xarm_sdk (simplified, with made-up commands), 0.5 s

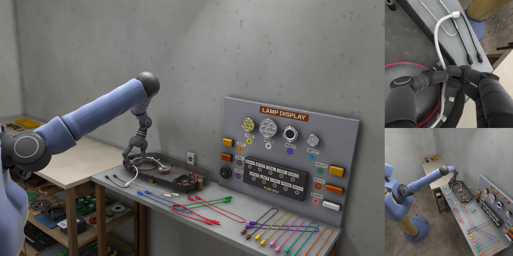R 617 -633 56, -26 32 -91, -1 94 34, 0, tips 0 -17 160, 15 4 161, -15 6 160. Base. Camera -1272 -596 832, 94 -19 -28, -19 -98 4
arm.set_servo_cartesian([616.8, -632.6, 55.9, 159.6, -13.9, -174.4])
arm.set_gripper_position(0)
arm.move_thumb(0.0, -16.9, 160.0)
arm.move_index(15.2, 4.4, 160.5)
arm.move_middle(-15.2, 6.3, 160.4)
base.move(0.0, 0.0, 0.0)

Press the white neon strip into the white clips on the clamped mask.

arm.set_servo_cartesian([620.5, -628.5, 61.3, 159.5, -14.0, -176.2])
arm.set_gripper_position(3)
arm.move_thumb(0.0, -11.9, 157.4)
arm.move_index(15.2, 1.1, 159.1)
arm.move_middle(-15.2, 4.0, 159.1)
